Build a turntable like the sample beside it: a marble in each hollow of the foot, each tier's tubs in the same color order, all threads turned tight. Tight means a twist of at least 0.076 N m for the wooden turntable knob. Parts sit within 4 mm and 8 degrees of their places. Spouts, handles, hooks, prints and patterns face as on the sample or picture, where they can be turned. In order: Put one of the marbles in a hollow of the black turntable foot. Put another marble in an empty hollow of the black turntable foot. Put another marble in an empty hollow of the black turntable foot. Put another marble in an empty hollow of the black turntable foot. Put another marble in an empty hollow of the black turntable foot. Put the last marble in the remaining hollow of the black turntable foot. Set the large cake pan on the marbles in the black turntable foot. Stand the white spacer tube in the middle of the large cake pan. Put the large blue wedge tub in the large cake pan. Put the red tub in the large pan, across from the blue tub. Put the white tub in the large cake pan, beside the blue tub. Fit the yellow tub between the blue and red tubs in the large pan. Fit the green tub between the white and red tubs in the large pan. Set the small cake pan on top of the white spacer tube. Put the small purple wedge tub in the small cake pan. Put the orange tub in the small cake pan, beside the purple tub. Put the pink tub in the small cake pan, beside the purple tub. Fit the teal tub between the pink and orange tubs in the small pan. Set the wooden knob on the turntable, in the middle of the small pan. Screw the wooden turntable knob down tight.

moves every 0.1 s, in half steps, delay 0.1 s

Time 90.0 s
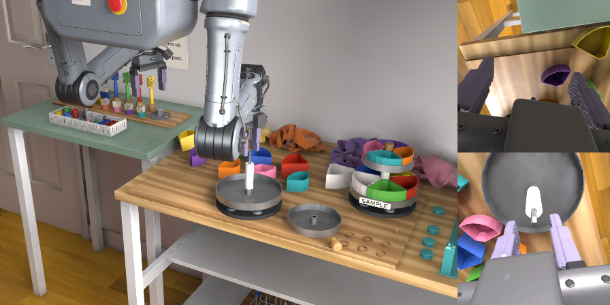C524 R515662618499600501431500428039e499616531 L437646694500600500572500569094e401617615

R457520574504516505500
R477534586505520503500
R504538592507522505500
R529540590508524507500
R541542585508526504500
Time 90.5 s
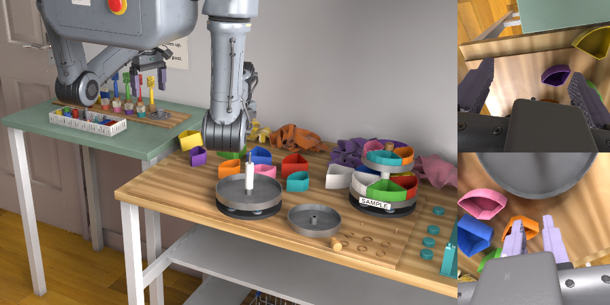C524 R510669641496600505419500442023e499617550 L437646694500600500572500569094e401617615

R551542582508526504500
R558542579508524504500
R560542578508524504500
R563540575508524501500
R566538573508524501500e531476573
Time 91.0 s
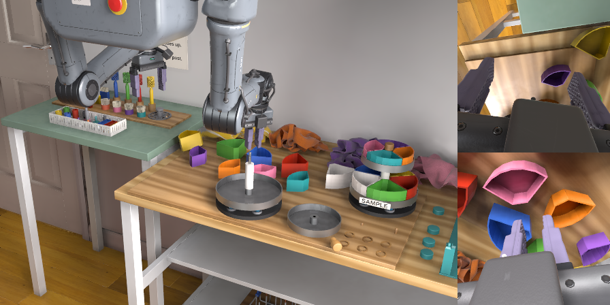C524 R525680663494599513407499463023e502613572 L437646694500600500572500569094e401617615

R563536565508522501500e537472571
R547528549506518501500
R531518532506512501500
R516510513
hold
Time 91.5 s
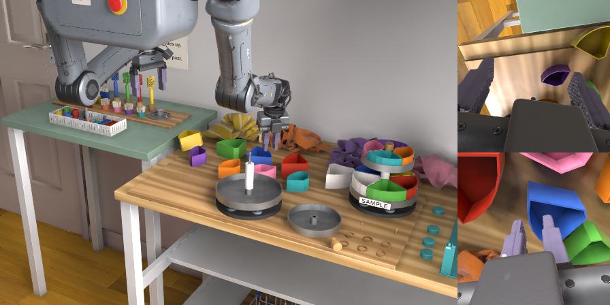C524 R537688677495598519402500478023e508608585 L437646694500600500572500569094e401617615

hold
hold
R501508502
R501518504
R499530508
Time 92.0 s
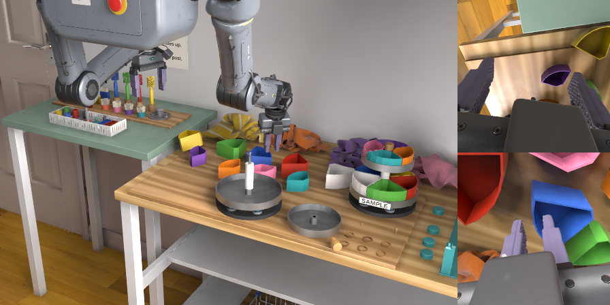C524 R538690677496598520402500478023e509607587 L437646694500600500572500569094e401617615

R499538511
R499532508
R500520503
R500510500
hold
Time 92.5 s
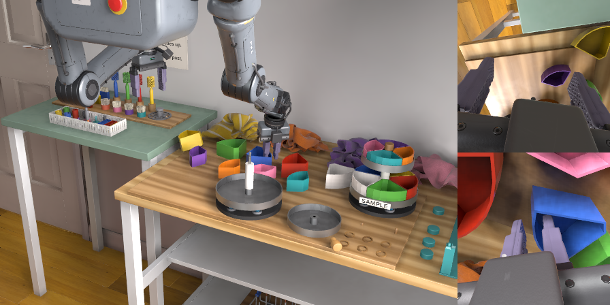C524 R537697679496598519402500478023e512603592 L437646694500600500572500569094e401617615

R500500500499500498500
R500500500499500498476
R500500500
hold
hold
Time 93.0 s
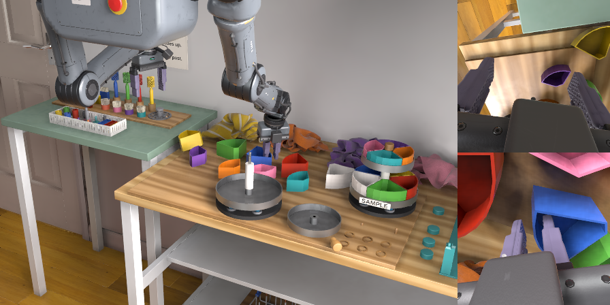C524 R538697679496598519402501478023e512603592 L437646694500600500572500569094e401617615

hold
hold
hold
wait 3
Re491496508
R500492500
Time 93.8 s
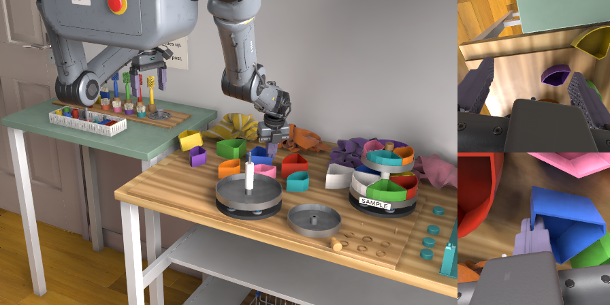C524 R538697679496598519402501478002e512603592 L437646694500600500572500569094e401617615

R498474501
R500448500
R500420500
R500402500
R500394500
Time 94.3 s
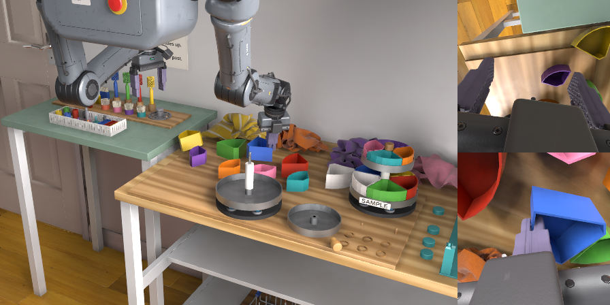C524 R538686679496598519402501478002e507606588 L437646694500600500572500569094e401616615

R500396500498498501500
R499398498
R495416494500492500500
R490446485500482500500
R485472479498474501500
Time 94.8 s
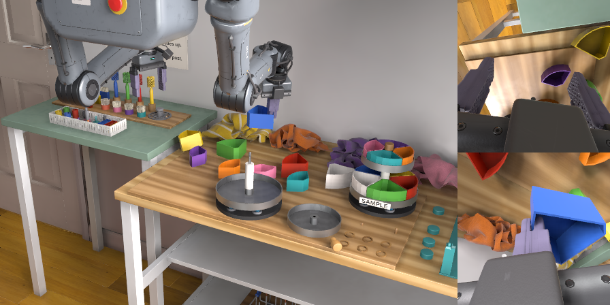C524 R537658678496598520403501475002e506608584 L437646694500600500572500569094e401616615

R481490474500468500500
R477498472500464500500
R476502468500462500500
R478500469500462500500
R478500469498462501500
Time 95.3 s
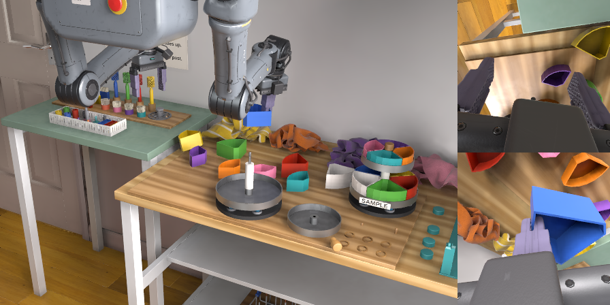C524 R531655670490598517418501443002e502611577 L437646694500600500572500569094e401616615

R478500469498462501500
R478500469500464500500e489508480
R478502469500464500500e491508479
R478500469500462500500e492506481
R478500469500462500500
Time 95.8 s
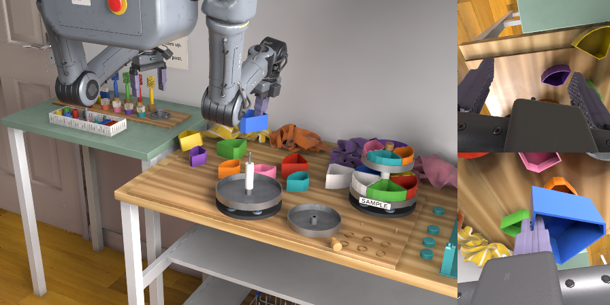C524 R525655662485598512440501420002e499613573 L437646694500600500572500569094e401617615

R478500469500464500500
R478500469500464500500
R478500469498462501500
R478500469498462501500e495504481
R479500468500464500500e497506477
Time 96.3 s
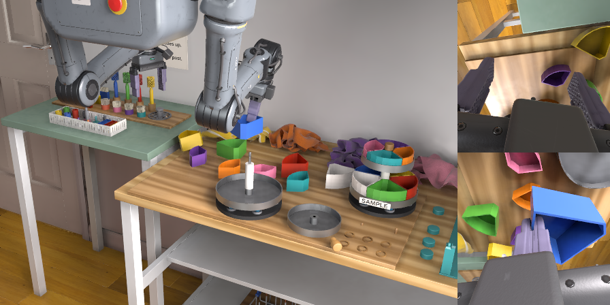C524 R518655653481598505476501403002e496615566 L437646694500600500572500569094e401617615

R479500468500464500500
R479500468498462501500
R481500469500462500500
R479500468500464500500
R479500468500464500500
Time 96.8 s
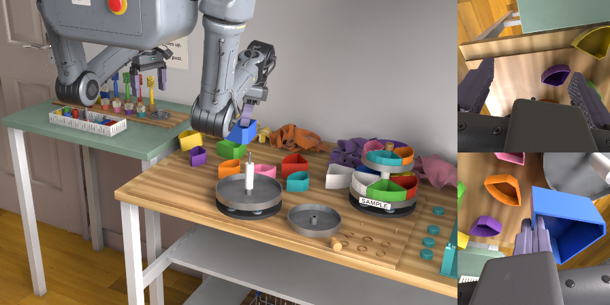C524 R513655645480598499509501400002e493616561 L437646694500600500572500569094e401617615

R479500468500464500500
R481504469498464501500
R483510473498466501500
R486530480500474500500
R492560486500486500500
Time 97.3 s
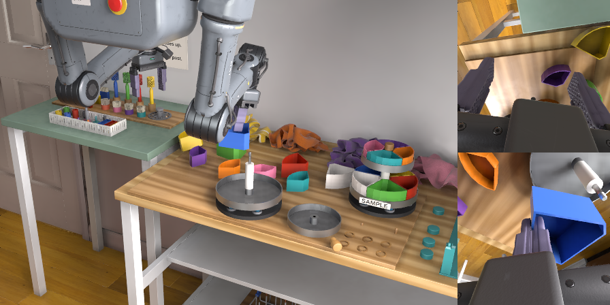C524 R508656636482598492542501409002e490616555 L437646694500600500572500569094e401617615

R495584494500494500500
R499596498500498500500
R500586500
R500560500
R500532500
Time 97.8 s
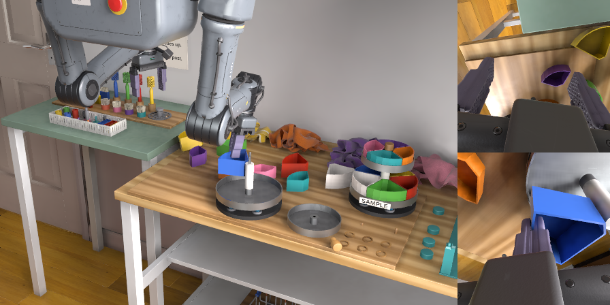C524 R506677634482598490549500413002e492617553 L437646694500600500572500569094e401617615

R500512500
hold
hold
R501508502
R501516502
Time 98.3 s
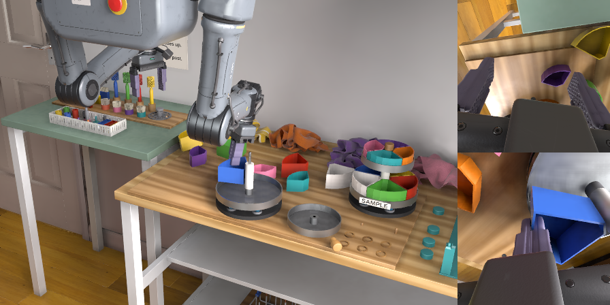C524 R506682634482598491549501413002e492617553 L437646694500600500572500569094e401617615

R501520502
R501522502
R501522502
R500520500500500500521
hold
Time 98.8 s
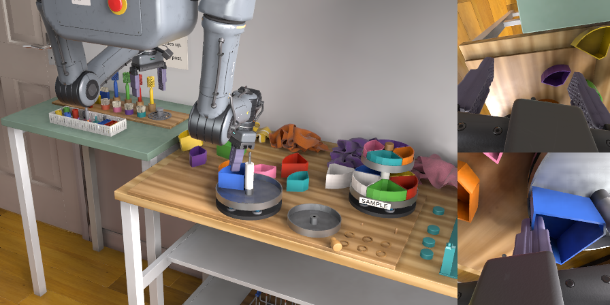C524 R507687635482598491549501413002e493617554 L437646694500600500572500569094e401617615

hold
hold
hold
hold
hold
